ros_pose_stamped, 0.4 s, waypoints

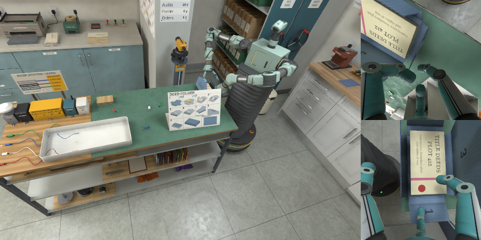R 352 -318 77, 29 42 -86, 58 -79 -19, 127, tips 0 -99 137, 38 23 147, -61 35 147. L 483 -116 84, 12 -30 -94, -49 81 -32, 10, tips 0 0 146, 17 -9 108, -16 -10 108. Base. Camera 1660 519 1162, -51 -43 -74, -72 69 10
right_pose: {position: {x: 0.3524, y: -0.3179, z: 0.0774}, orientation: {x: -0.924, y: -0.277, z: -0.206, w: 0.167}}
right_gripper: {position: 0.1268}
right_thumb: {thumb_x: 0.0000, thumb_y: -0.0989, thumb_z: 0.1372}
right_index: {index_x: 0.0383, index_y: 0.0227, index_z: 0.1469}
right_middle: {middle_x: -0.0613, middle_y: 0.0353, middle_z: 0.1467}
left_pose: {position: {x: 0.4832, y: -0.1157, z: 0.0839}, orientation: {x: -0.263, y: 0.950, z: -0.165, w: 0.018}}
left_gripper: {position: 0.0097}
left_thumb: {thumb_x: 0.0000, thumb_y: 0.0003, thumb_z: 0.1462}
left_index: {index_x: 0.0170, index_y: -0.0093, index_z: 0.1078}
left_middle: {middle_x: -0.0161, middle_y: -0.0098, middle_z: 0.1085}
base: {forward: 0.0000, left: 0.0000, turn_left: 0.000}

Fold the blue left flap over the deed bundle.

right_pose: {position: {x: 0.3520, y: -0.3268, z: 0.0563}, orientation: {x: -0.912, y: -0.273, z: -0.233, w: 0.196}}
right_gripper: {position: 0.1275}
right_thumb: {thumb_x: 0.0000, thumb_y: -0.0992, thumb_z: 0.1366}
right_index: {index_x: 0.0384, index_y: 0.0222, index_z: 0.1468}
right_middle: {middle_x: -0.0614, middle_y: 0.0354, middle_z: 0.1467}
left_pose: {position: {x: 0.4919, y: -0.1080, z: 0.0301}, orientation: {x: -0.149, y: 0.966, z: -0.210, w: 0.033}}
left_gripper: {position: 0.0096}
left_thumb: {thumb_x: 0.0000, thumb_y: 0.0000, thumb_z: 0.1466}
left_index: {index_x: 0.0170, index_y: -0.0092, index_z: 0.1079}
left_middle: {middle_x: -0.0161, middle_y: -0.0099, middle_z: 0.1084}
base: {forward: 0.0000, left: -0.0001, turn_left: 0.000}
